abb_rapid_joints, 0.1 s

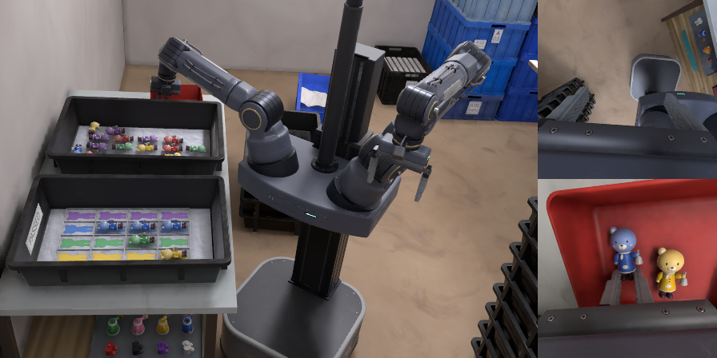R joints 90 55 -50 61 64 65 -3, -133 -741 23, 9 -11 -99, -65 75 -14, 18. L joints -17 -13 -11 103 -22 91 6, 300 300 376, 0 0 -100, 0 -100 0, 110. Torso joints 518. Base. Camera 1458 532 1184, -73 -35 -59, -50 86 9
T_ROB_R: MoveAbsJ [90.4,55.0,-49.8,61.4,63.6,64.9,-3.0], vmax, fine, tool0;
T_ROB_R: g_MoveTo 17.8;
T_ROB_L: MoveAbsJ [-17.1,-12.6,-11.1,103.3,-22.3,91.3,6.2], vmax, fine, tool0;
T_ROB_L: g_MoveTo 110.0;
Set_torso [518.2];
Set_base [0.0,0.0,0.0];

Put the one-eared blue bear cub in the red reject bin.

T_ROB_R: MoveAbsJ [90.4,55.1,-49.8,61.2,63.4,65.3,-2.6], vmax, fine, tool0;
T_ROB_R: g_MoveTo 28.8;
Set_base [-0.2,0.0,0.0];
